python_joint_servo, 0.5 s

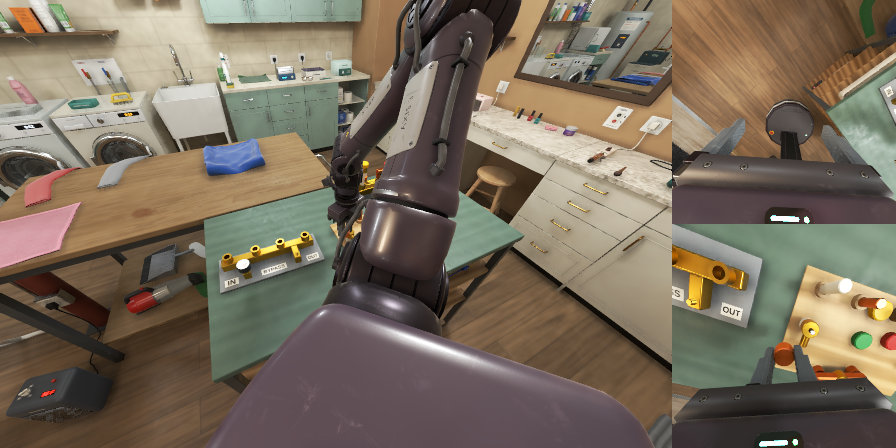R joints 4 137 -60 117 -26 23 -54, 222 -565 101, 0 0 -100, -40 -91 0, 27. L joints 145 20 -123 96 -75 49 158, 470 100 334, 0 0 -100, 0 -100 0, 110. Torso joints 739. Base. Head -70 44. Camera 82 -80 614, 24 -68 -69, -94 -34 0
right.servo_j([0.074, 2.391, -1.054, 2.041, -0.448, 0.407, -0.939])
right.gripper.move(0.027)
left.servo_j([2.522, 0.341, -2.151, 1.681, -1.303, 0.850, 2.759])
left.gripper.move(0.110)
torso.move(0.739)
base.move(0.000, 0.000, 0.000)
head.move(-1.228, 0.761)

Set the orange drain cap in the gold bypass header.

right.servo_j([-0.076, 2.323, -0.688, 2.061, -0.577, 0.366, -1.102])
right.gripper.move(0.000)
left.servo_j([2.521, 0.343, -2.149, 1.684, -1.302, 0.849, 2.762])
